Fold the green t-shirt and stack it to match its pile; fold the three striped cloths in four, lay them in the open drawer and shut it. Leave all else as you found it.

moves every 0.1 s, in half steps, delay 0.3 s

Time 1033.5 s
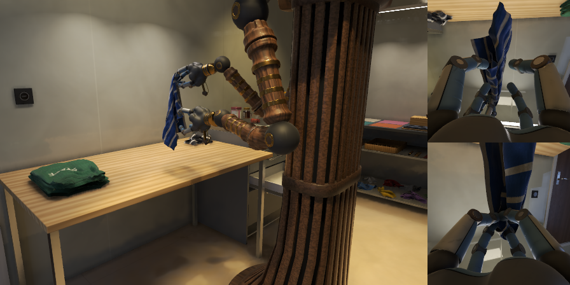C514 R452514667417530547447432449000t500492675i511499676m500511676r489499676e587561616 L465563631436515575452569446068t500543679i544500678m500456678r457500679e555554484

Le468500490
Le468500490
Le467500491
Le465500490
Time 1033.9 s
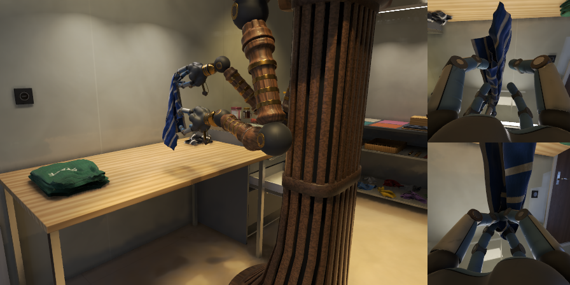C514 R452514667417530547447432449000t500492675i511499676m500511676r489499676e587561616 L465562631436515576452569446068t500543679i544500678m500456678r457500679e549555481

L507500505503494502500t500499500i499500500m500501500r501500500e487504505
L513502516509484504500t500495499i495500499m500505499r506500499
L515500528511478508500t500499500i499500500m500501500r501500500
L509494536511476513500r499500500
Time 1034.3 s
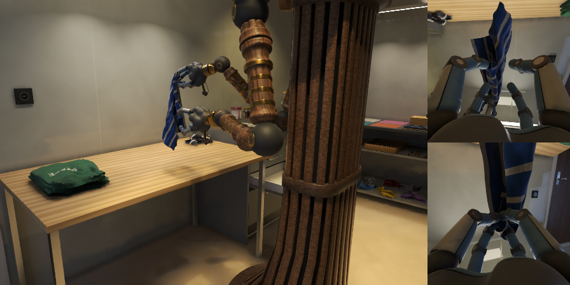C514 R452514667417530547447432449000t500492675i511499676m500511676r489499676e587561616 L465563631436515575452569446068t500543679i544500678m500456678r457500679e541554479

L502490538511474513500i502500501
L497490539511474513500m500499501
L495492538510474514500t500501500
L496492537510474514500
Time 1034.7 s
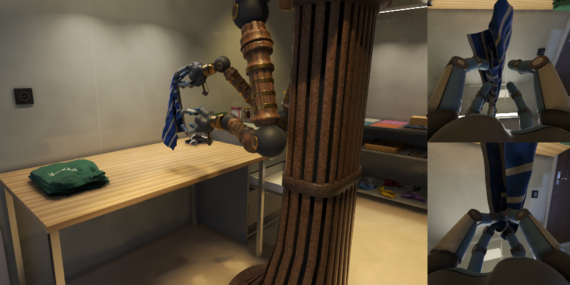C514 R452514667417530547447432449000t500492675i511499676m500511676r489499676e587561616 L466562637423504564456570444064t500542679i542500678m500458678r458500678e546558489

L497490532509480511500
L492492521504490505500
L485496511
L483496507
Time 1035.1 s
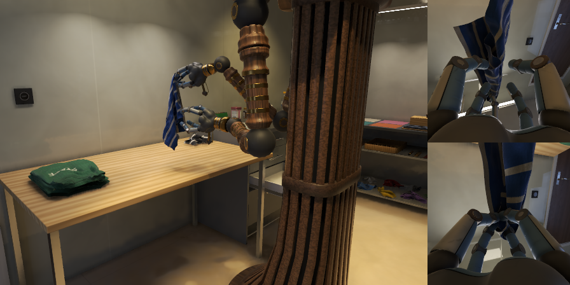C514 R452514667417530547447432449000t500492675i511499676m500511676r489499676e587561616 L464560645413491548460571441066t500543679i543500679m500457679r457500679e541563507

L483496507
L484496508
L483498510
L483498510
